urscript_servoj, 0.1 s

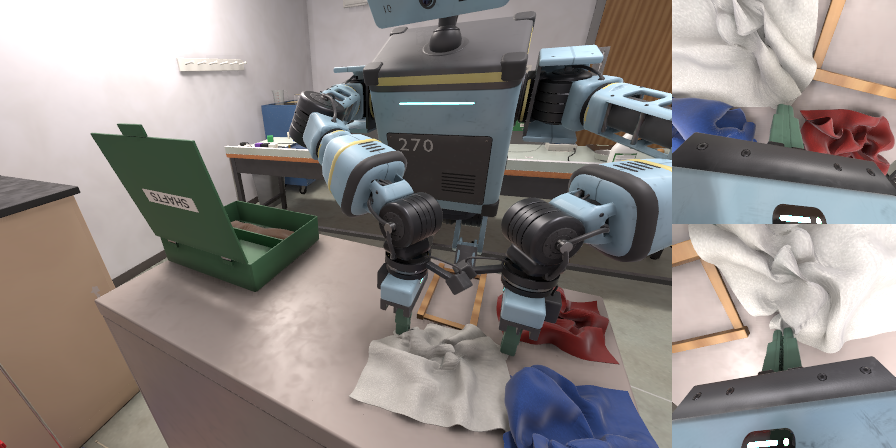R joints 115 -7 -116 61 103 -67 -25, 538 59 14, 1 0 -100, 100 -1 1, 2. L joints 104 43 -97 98 80 -77 -34, 506 224 16, 0 0 -100, -100 1 0, 0. Torso joints 418. Base. Camera 943 169 420, -78 -45 -44, -48 88 -5
servoj([2.0081, -0.1183, -2.0311, 1.0562, 1.7935, -1.1677, -0.4331]) # right
rq_move(250) # right
servoj([1.8210, 0.7486, -1.6850, 1.7095, 1.3944, -1.3506, -0.5907]) # left
rq_move(255) # left
set_torso([0.418])
set_base([0.000, 0.000, 0.0000])

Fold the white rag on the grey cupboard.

servoj([2.0006, -0.1202, -2.0327, 1.0491, 1.7951, -1.1676, -0.4390]) # right
rq_move(249) # right
servoj([1.8320, 0.7528, -1.6777, 1.7152, 1.4050, -1.3655, -0.5927]) # left
